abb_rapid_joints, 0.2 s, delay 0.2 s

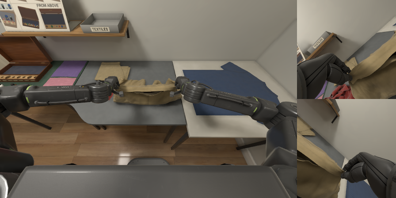R joints 62 55 -80 126 13 -72 80, 530 -168 198, 35 0 -94, 94 0 35, 0, tips 13 34 105, 18 48 106, 4 45 107, -10 38 102, -23 40 92. L joints 87 57 -109 126 14 -66 95, 530 185 198, 35 0 -93, -93 0 -35, 0, tips 12 -31 105, 19 -44 106, 3 -43 107, -11 -38 102, -23 -40 92. Torso joints 715. Base. Head 0 54. Camera 126 0 636, 58 0 -81, 0 -100 0
T_ROB_R: MoveAbsJ [62.1,55.0,-80.0,126.1,13.1,-72.4,80.4], vmax, fine, tool0;
T_ROB_R: g_MoveTo 0.0;
T_ROB_R: Set_thumb [13.0,33.9,104.7];
T_ROB_R: Set_index [17.8,47.6,106.1];
T_ROB_R: Set_middle [3.9,45.1,107.3];
T_ROB_R: Set_ring [-10.5,38.1,102.4];
T_ROB_R: Set_little [-23.2,40.2,91.8];
T_ROB_L: MoveAbsJ [87.0,56.9,-108.6,126.3,14.4,-66.4,94.7], vmax, fine, tool0;
T_ROB_L: g_MoveTo 0.0;
T_ROB_L: Set_thumb [12.4,-31.4,104.8];
T_ROB_L: Set_index [18.8,-43.9,106.1];
T_ROB_L: Set_middle [3.2,-43.1,107.0];
T_ROB_L: Set_ring [-10.8,-38.1,101.7];
T_ROB_L: Set_little [-22.8,-40.2,92.0];
Set_torso [715.5];
Set_base [0.0,0.0,0.0];
Set_head [0.0,54.3];

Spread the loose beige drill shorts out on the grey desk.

T_ROB_R: MoveAbsJ [54.8,56.9,-83.1,130.6,7.4,-74.0,84.5], vmax, fine, tool0;
T_ROB_R: Set_thumb [17.6,68.9,83.9];
T_ROB_R: Set_index [16.0,26.4,95.8];
T_ROB_R: Set_middle [3.9,31.0,99.7];
T_ROB_R: Set_ring [-10.4,38.8,102.3];
T_ROB_R: Set_little [-23.3,40.9,91.7];
T_ROB_L: MoveAbsJ [81.4,58.0,-113.2,130.8,8.4,-69.1,99.5], vmax, fine, tool0;
T_ROB_L: Set_thumb [17.2,-67.1,84.7];
T_ROB_L: Set_index [14.8,-20.9,94.4];
T_ROB_L: Set_middle [4.1,-29.3,99.1];
T_ROB_L: Set_ring [-10.7,-38.8,102.5];
T_ROB_L: Set_little [-22.7,-40.7,91.6];
